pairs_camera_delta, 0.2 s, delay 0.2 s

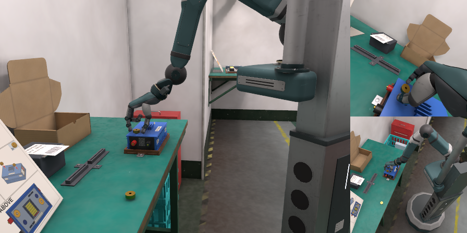R -136 43 991, -12 99 8, -96 -14 23, 20, tips 19 21 125, 15 70 126, 6 43 74. Base. Camera 376, -1 -97 -26

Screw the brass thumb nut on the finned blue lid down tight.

position x=-1 y=+1 z=+0 rotation rx=+19.0 ry=-21.3 rz=-5.6 grip=-2 thumb thumb_x=-4 thumb_y=+2 thumb_z=+0 index index_x=+0 index_y=-1 index_z=+0 middle middle_x=+0 middle_y=+1 middle_z=+0 | base forward=+0 left=+0 turn_left=+0.0
